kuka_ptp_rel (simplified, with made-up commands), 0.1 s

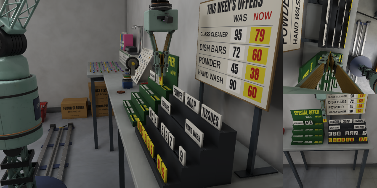R joints 29 34 99 0 46 -118, 720 -378 1085, 3 -2 -100, -100 1 -3, 4. Torso joints 166. Camera 430 -1290 1245, 21 94 -26, 98 -22 0

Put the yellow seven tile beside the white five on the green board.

PTP_REL {A1 -1.60, A2 -0.33, A3 0.01, A4 -0.09, A5 0.32, A6 1.67}
GRIP(0.0)
